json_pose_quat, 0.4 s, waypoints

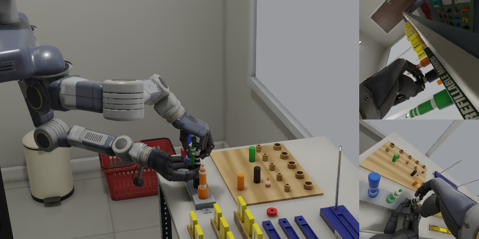R 459 -287 126, -1 0 -100, 92 -40 -1, 19, tips 15 30 124, 24 64 125, 6 64 125, -10 41 59, -22 39 54. L 457 -287 72, 94 -35 -6, 35 94 0, 12, tips 15 -32 124, 24 -59 126, 7 -60 126, -10 -43 56, -22 -41 51. Base. Camera -191 -1640 905, 37 83 -41, 91 -42 -4
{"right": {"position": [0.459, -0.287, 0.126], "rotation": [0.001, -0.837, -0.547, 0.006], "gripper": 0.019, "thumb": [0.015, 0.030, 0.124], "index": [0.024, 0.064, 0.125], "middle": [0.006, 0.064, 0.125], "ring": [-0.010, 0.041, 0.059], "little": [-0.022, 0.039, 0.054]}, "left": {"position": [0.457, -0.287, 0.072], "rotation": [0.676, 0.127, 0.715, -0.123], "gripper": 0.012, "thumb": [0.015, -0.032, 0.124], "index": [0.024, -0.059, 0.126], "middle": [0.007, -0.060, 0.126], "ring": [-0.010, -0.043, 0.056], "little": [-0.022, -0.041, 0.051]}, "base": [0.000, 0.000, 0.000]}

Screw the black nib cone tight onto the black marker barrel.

{"right": {"position": [0.459, -0.288, 0.126], "rotation": [0.004, -0.630, -0.777, 0.004], "thumb": [0.015, 0.031, 0.124], "middle": [0.006, 0.065, 0.125], "ring": [-0.010, 0.041, 0.065], "little": [-0.021, 0.040, 0.059]}, "left": {"position": [0.458, -0.286, 0.072], "gripper": 0.000, "thumb": [0.017, -0.052, 0.117], "index": [0.022, -0.047, 0.121], "middle": [0.006, -0.052, 0.122], "little": [-0.021, -0.041, 0.051]}}
